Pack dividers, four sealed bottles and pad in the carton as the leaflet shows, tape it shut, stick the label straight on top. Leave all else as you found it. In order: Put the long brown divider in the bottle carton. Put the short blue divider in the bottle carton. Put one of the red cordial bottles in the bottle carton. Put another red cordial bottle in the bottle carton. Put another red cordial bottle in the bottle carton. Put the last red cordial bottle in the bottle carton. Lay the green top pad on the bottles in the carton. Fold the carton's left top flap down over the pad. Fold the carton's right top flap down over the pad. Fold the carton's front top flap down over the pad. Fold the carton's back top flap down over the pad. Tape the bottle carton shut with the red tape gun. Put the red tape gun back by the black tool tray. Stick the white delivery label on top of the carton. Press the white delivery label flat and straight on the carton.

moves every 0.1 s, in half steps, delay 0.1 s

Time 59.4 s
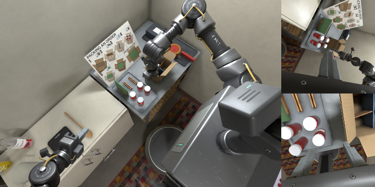C568 R509714356500600500567500574066e554618390 L435658270524564573520423561000e435615158

R480564470 Le501494501
R491538487499500501500
R499516496
hold
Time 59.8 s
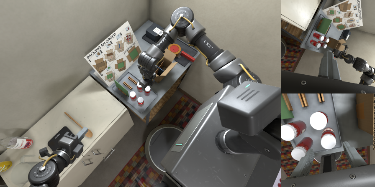C568 R505724350500600500567500574066e545626386 L434658271524564573520423561000e435614158

hold
hold
R500520500
R501540499
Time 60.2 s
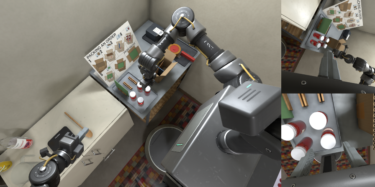C568 R505725350500600500567501574066e545626386 L435658271524564573520423561000e435614158

R503550497501500499500
R500548500
R500542500
R500536500
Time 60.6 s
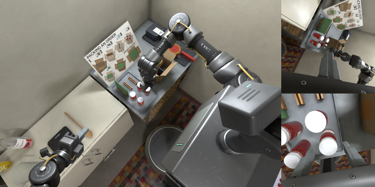C568 R505734350500600500567500574066e543632385 L435658271524564573520423561000e435614158

R501522499
hold
hold
R500500500500500500493
hold
